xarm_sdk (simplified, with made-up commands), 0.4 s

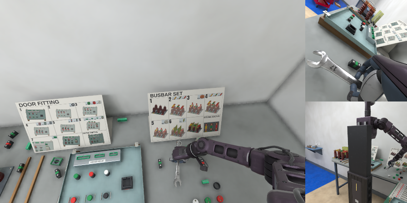R 369 -176 61, 0 0 -100, 25 97 0, 5, tips 14 25 92, 16 48 90, 5 38 53, -9 36 48, -17 33 45. Base. Head -9 49. Camera 128 -15 821, 65 -10 -75, -15 -99 0
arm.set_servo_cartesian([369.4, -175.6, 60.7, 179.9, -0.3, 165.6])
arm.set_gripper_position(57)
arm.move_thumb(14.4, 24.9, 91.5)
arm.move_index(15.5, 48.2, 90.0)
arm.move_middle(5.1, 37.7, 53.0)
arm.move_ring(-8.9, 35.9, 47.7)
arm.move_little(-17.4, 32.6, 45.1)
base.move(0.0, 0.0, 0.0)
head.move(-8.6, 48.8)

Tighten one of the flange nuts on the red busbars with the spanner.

arm.set_servo_cartesian([378.6, -182.8, 106.6, 181.8, -0.7, 165.6])
arm.set_gripper_position(0)
arm.move_thumb(15.7, 34.2, 86.5)
arm.move_index(16.6, 42.1, 87.5)
arm.move_middle(5.1, 37.3, 53.5)
arm.move_ring(-8.7, 35.7, 47.1)
arm.move_little(-16.8, 32.7, 45.3)
base.move(0.0, 0.2, 0.0)
